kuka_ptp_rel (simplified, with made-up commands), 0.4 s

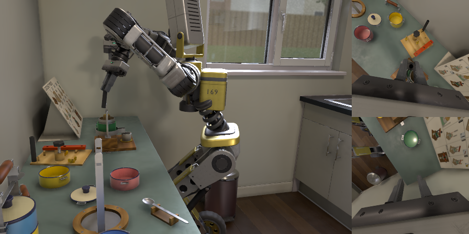R joints 128 39 -103 81 -63 105 -54, 459 -220 343, 0 0 -100, 99 13 0, 36. L joints 137 27 -111 120 -74 98 137, 368 159 270, 29 44 -85, 83 -56 -1, 17. Torso joints 239. Base. Camera -85 1312 465, 13 -96 -25, -99 -14 3

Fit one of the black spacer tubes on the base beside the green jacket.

L: PTP_REL {A1 -2.09, A2 -0.48, A3 -1.42, A4 1.71, A5 -2.28, A6 -1.89, A7 2.45}
L: GRIP(11.2)
